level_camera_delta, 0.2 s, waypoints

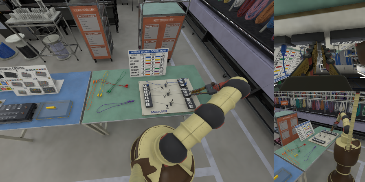R 544 828 502, -84 54 5, -6 0 -100, 12. Base. Head -13 57. Camera 899, 0 84 54, 100 0 0

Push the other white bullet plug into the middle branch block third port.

R499502500500499500507 B500499500
